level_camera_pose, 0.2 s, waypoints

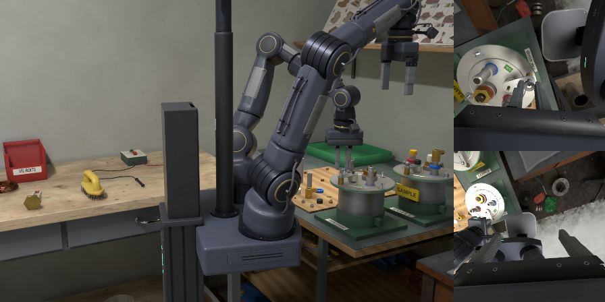R 455 160 1313, 0 100 0, 20 0 -98, 110. L 367 434 1513, 0 100 5, -100 0 -1, 19. Base. Camera 655, 0 25 97, 100 1 0
R614540578500600500520500402110 L592609628500600505400500499019 B500500500

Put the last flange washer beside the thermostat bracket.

L592609628500600505400500498000
